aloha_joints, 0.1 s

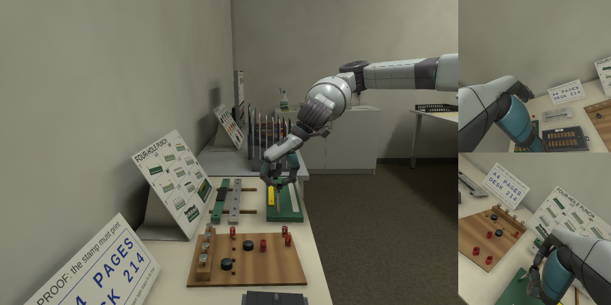R joints 117 73 -105 124 46 -58 67, 653 -319 123, 1 0 -100, 100 -1 1, 5, tips 24 39 134, 27 73 136, 8 55 83. L joints 136 41 -72 100 76 -103 61, 724 149 590, 0 0 -100, -99 -12 0, 119, tips 22 14 152, 30 -130 154, 6 -130 154. Torso joints 450. Camera 868 541 479, -7 -96 -26, -100 8 -4
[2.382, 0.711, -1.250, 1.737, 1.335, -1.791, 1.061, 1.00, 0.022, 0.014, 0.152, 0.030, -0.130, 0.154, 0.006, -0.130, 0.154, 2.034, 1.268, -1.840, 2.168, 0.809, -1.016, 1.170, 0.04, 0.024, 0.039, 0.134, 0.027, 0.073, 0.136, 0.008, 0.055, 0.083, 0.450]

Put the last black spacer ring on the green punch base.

[2.382, 0.711, -1.250, 1.738, 1.335, -1.791, 1.061, 1.00, 0.022, 0.014, 0.152, 0.030, -0.130, 0.154, 0.006, -0.130, 0.154, 2.029, 1.264, -1.839, 2.158, 0.808, -1.010, 1.168, 0.00, 0.025, 0.042, 0.133, 0.028, 0.069, 0.135, 0.009, 0.055, 0.083, 0.450]
